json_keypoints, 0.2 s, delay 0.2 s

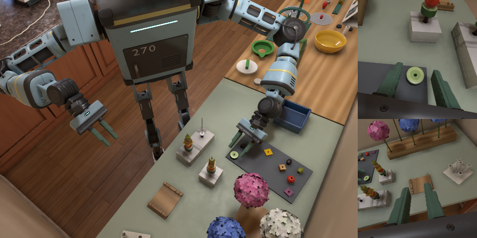R 449 -242 291, 67 46 -58, 57 -82 0, 24. L 495 202 51, 31 -72 -62, -92 -40 0, 49. Base. Camera 941 -107 972, -59 11 -80, 28 96 -7
{"right": {"points": [368.4, -298.1, 359.9, 436.6, -224.4, 290.7, 461.4, -260.4, 290.6]}, "left": {"points": [457.7, 288.4, 124.8, 463.9, 187.9, 50.9, 527.0, 215.4, 51.0]}, "base": [0.0, 0.0, 0.000]}

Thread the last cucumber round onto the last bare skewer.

{"right": {"points": [368.4, -298.1, 360.1, 436.6, -224.3, 290.9, 461.5, -260.4, 290.8]}, "left": {"points": [461.3, 279.3, 100.2, 467.8, 178.8, 26.4, 530.8, 206.4, 26.5]}, "base": [-0.1, -0.2, 0.000]}
